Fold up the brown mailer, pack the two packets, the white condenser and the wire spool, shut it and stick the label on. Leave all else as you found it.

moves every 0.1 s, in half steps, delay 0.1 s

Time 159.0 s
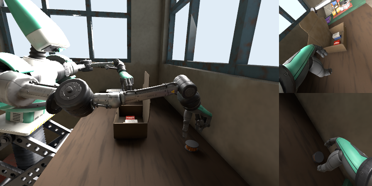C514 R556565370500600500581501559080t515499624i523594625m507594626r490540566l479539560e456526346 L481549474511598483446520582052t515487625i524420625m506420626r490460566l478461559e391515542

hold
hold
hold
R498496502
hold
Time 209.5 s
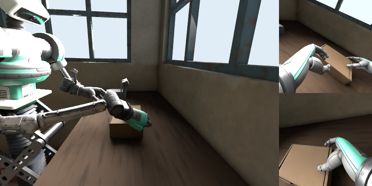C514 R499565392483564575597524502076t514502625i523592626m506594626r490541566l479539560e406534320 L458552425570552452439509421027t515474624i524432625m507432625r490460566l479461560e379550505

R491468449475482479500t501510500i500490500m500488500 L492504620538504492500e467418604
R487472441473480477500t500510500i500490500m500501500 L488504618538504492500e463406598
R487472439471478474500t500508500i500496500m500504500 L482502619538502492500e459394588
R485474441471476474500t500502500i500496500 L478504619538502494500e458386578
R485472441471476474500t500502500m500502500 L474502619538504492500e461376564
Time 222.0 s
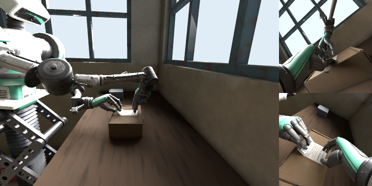C514 R498560414477597502498497600025t515527624i523567625m506567625r490540566l479539560e436512359 L478560415582557503443582498000t515460624i524449625m506448625r490457556l478458551e388552492

R496524506
R498520504
R498518502
Rm500502501
Lt501492498i498506498
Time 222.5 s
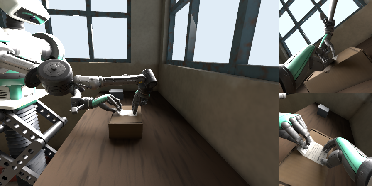C514 R497562415477597502498497600026t515526624i523567625m506566624r490540566l479539560e436513360 L477560415582557503444582498000t516460624i524449625m506448625r490457556l478458551e388552492

Lt502491497m500503498l501500500
R498516500t500505500i500498500m500500501r500501498l500500499 L502498502500500502500t501493498i498505498m500502499
R498514500t501507499i500497499m500499500r500500497l501500497 L508494502501500518500t501498499i499502499m500501499l500500499
R498512500 L512488503500500534500t500501500i500499500m500499500l499500500
Ri500499500r500500497 L516486501500500544500t500502500i500499500m500499500
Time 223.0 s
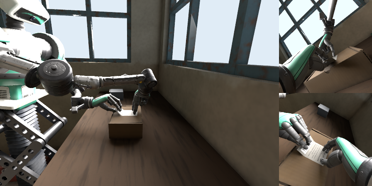C514 R497562415477597502498498600024t515526624i523565625m506566624r490540565l479539559e436513360 L478560415580560503440580498000t516460624i524449626m507447625r490457556l478458551e388552492

R498510500t500502500m500500501r500500497l500500497 L516488501498500546500t500502500i500498500m500498500l500500501e527492485
Rt499500500r500500497 L516490499498500546500t499503500i500497500m500497500
Rt499499500i500501500m500502502r500501498l500501499 L516492499500502544500t499507500i501491500m500494500r500501501l501500501
Rt499498500 L514494499500502544500t498511500i500488500m500492500r500501502l501502503
Rt499498501i500502500r500501501l500501501 L512496501500500546500t498511500i500492500m500493501r500502506l501502505
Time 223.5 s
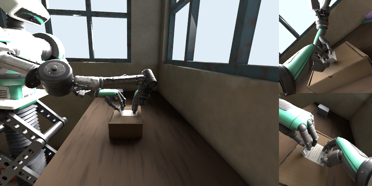C514 R497563416477597502498497600018t516531623i523564625m506564623r490540561l479539555e436513360 L480559415550587502413550498004t516463624i524445626m507444625r490457556l477458552e395551487

Rt499497501m500503502r500500502l500500501 L510498501500500546500t498509500r500501504
Rl500500502 L508500498500500544500t498506500r500503504e540480470
Rr500500502 L500500498498500540500t498504500r500502504l500500502e541474482
L492498500498500534500t499502500e540470494
Rr500500502l500500501 L484496499498502530500t499501500l501500502e534472504
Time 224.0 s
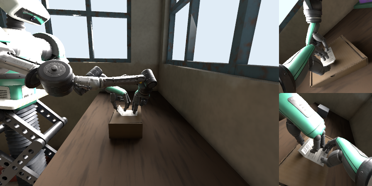C514 R497563416477597503498497600019t516531624i523566625m506564623r491541563l479540557e435513360 L481559415513599501401513498022t515474624i524437626m507437625r490461562l478460557e404546480

L478498501499500526500t500497501r500499501e528476509
L474500501501500518500t501495500r500499501e521480515
L472498501501500512500t501495500r500499501l500501501e515482519
L480496499e509490513
Rl500499501
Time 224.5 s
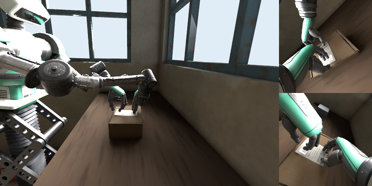C514 R497562416477597502498497600019t516531624i523566625m506564623r491541565l478540558e435513360 L474559415493600500400493498020t515471624i524437626m507437625r490460565l479461559e411540482

hold
hold
hold
hold
R490510497 L492490530t500505500i500494500m500494500
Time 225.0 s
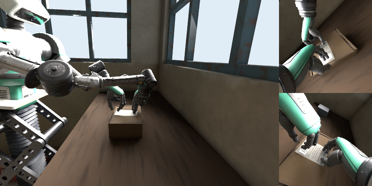C514 R497562416477597502498497600020t516530624i523566625m506564623r491541565l478539559e436514360 L473558415492600500400492498018t515470624i524437626m507437625r490460566l478461559e411540483

R478508497 L485478561t500511500i500488500m500488500
R464510498e484528457 L490470586t500516500i500484500m500484500
R458510500e482530455 L497470592t500518500i500482500m500482500
R454510498 L503468594t500516500i500484500m500484500
R452510498 L505472594500500502500t500511500
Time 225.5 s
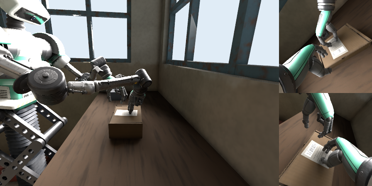C514 R490563416477597502498497600021t514529624i523566625m506564624r491541565l478539559e433518352 L471552433493600500400493498055t515488624i524418626m507418626r490460566l478461559e407539495

R452508498 L507470594
R452508498 L507472589
R454508498 L503482556
R456506498 L501492522
R464504498
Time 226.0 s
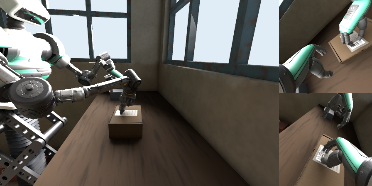C514 R479563415477597502498497600022t514528624i523566625m506565624r491541565l478539559e427525342 L472546452492600500400492499070t515496624i524411626m507411626r490460566l478461559e401536509

R476496499 L502500498
R488474499
R496454500t500498500i500501500m500502501r500500501l501500501
R500462500
R500484500
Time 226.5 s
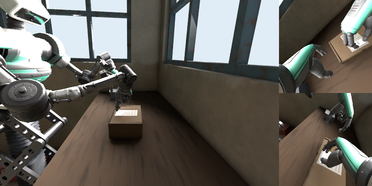C514 R475557415477597502498497600025t515527624i523567625m506567625r491541565l479539559e426526339 L472546452492600500400492498070t515496624i524411626m507411626r490460566l478461559e401536509

hold
hold
R502490468t500497500i500503500m500503500
R501482436t500491500i500509500m500509500
R502476418t500486500i500514500m500514500
